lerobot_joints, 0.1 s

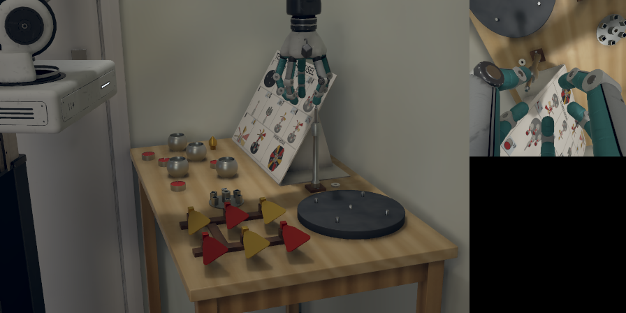R joints -34 40 85 0 55 -100, 568 340 1013, -1 0 -100, -69 73 0, 61, tips 0 -46 147, 33 -11 147, 21 28 147, -21 28 147, -33 -10 147. Torso joints 758. Base. Camera 655 -1158 1357, -16 94 -31, 99 16 -3
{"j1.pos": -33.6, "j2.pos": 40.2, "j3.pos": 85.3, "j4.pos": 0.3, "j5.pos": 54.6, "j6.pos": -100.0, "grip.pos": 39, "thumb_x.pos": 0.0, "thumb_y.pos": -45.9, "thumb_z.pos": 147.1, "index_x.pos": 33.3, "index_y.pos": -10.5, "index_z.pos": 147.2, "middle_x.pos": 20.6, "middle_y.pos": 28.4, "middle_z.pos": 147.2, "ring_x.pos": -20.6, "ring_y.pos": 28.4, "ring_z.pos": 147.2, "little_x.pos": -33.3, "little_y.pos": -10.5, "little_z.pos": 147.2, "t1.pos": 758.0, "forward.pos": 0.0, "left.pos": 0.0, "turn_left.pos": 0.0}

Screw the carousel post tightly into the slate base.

{"j1.pos": -32.8, "j2.pos": 41.8, "j3.pos": 83.4, "j4.pos": 0.4, "j5.pos": 54.6, "j6.pos": -114.4, "grip.pos": 31, "thumb_x.pos": 0.0, "thumb_y.pos": -34.9, "thumb_z.pos": 146.1, "index_x.pos": 28.5, "index_y.pos": -9.3, "index_z.pos": 147.1, "middle_x.pos": 17.2, "middle_y.pos": 24.0, "middle_z.pos": 146.2, "ring_x.pos": -17.2, "ring_y.pos": 24.1, "ring_z.pos": 146.2, "little_x.pos": -28.5, "little_y.pos": -9.2, "little_z.pos": 147.1, "t1.pos": 758.0, "forward.pos": 0.0, "left.pos": 0.0, "turn_left.pos": 0.0}
